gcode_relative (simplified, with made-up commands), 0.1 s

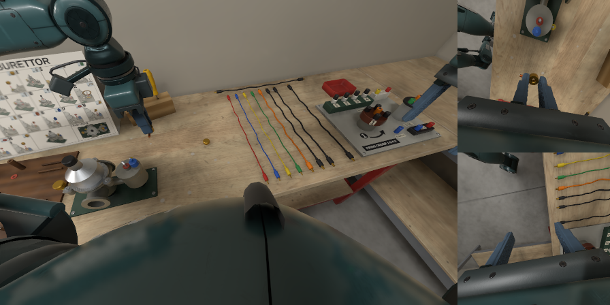R 366 -317 1102, -1 0 -100, 89 45 -1, 75. L 367 248 1034, 2 -2 -100, 89 46 1, 18. Base. Head 8 53. Camera 103 11 1317, 60 9 -80, 15 -99 0

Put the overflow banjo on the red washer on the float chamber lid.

T2 G91 G1 X0.0 Y0.0 Z0.0 A0.0 B0.0 C0.0 S14.2
M100 (base) -9.7 15.0 0.0
